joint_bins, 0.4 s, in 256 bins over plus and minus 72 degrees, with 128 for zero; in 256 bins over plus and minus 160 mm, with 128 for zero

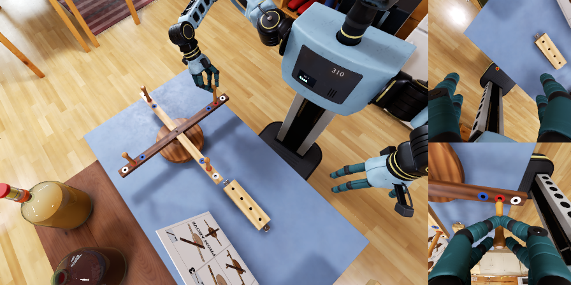R joints 63 112 -64 127 128 -78 -170, 300 -330 194, -2 50 -87, -100 -4 0, 0, tips 19 -4 131, 19 6 131, -19 15 131, -19 -16 131. L joints 118 66 -83 117 -63 113 4, 361 257 341, 0 0 -100, 60 -80 0, 112, tips 19 66 131, 19 -66 131, -19 -66 131, -19 66 131. Torso joints 654. Base. Camera 698 104 910, -28 -32 -90, -67 74 -5

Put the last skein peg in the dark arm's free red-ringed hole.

127 128 125 128 126 131 127 0 128 128 128 128 128 128 128 128 128 128 128 128 128 128 128 128 128 128 128 255 128 128 128 128 128 128 128 128 128 128 128 128 128 128 128 128
